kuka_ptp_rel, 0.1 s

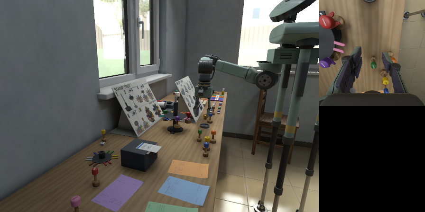R joints 20 104 -86 116 -76 88 11, 561 275 132, 1 -1 -100, -100 8 -1, 46. Torso joints 618. Base. Camera 460 1304 436, 31 -92 -25, -95 -32 0

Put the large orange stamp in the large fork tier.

PTP_REL {A1 -2.61, A2 0.22, A3 -0.49, A4 0.46, A5 -0.06, A6 -0.62, A7 2.95}
GRIP(49.6)
